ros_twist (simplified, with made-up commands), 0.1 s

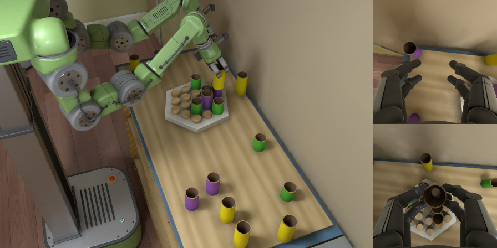R 638 -39 218, 44 4 -90, 12 -99 1, 29, tips 19 -22 146, 18 23 146, -18 23 146, -18 -22 146. L 703 244 163, 44 6 -89, 10 -99 -1, 56, tips 18 36 146, 18 -36 147, -18 -36 147, -18 36 146. Base. Camera 146 -1099 1165, 22 64 -74, 95 -32 0

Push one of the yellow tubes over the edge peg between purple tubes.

right_twist: {linear: {x: 0.002, y: 0.000, z: -0.008}, angular: {x: 0.00, y: 0.00, z: 0.00}}
right_gripper: {position: 0.015}
right_thumb: {thumb_x: 0.000, thumb_y: 0.000, thumb_z: 0.000}
right_index: {index_x: 0.000, index_y: 0.000, index_z: 0.000}
right_middle: {middle_x: 0.000, middle_y: 0.000, middle_z: 0.000}
right_ring: {ring_x: 0.000, ring_y: 0.000, ring_z: 0.000}
left_twist: {linear: {x: 0.129, y: 0.188, z: -0.028}, angular: {x: -0.04, y: -0.03, z: 0.23}}
left_gripper: {position: 0.056}
left_thumb: {thumb_x: 0.000, thumb_y: 0.000, thumb_z: 0.000}
left_index: {index_x: 0.000, index_y: 0.000, index_z: 0.000}
left_middle: {middle_x: 0.000, middle_y: 0.000, middle_z: 0.000}
left_ring: {ring_x: 0.000, ring_y: 0.000, ring_z: 0.000}
cmd_vel: {linear: {x: 0.000, y: 0.000}, angular: {z: 0.00}}
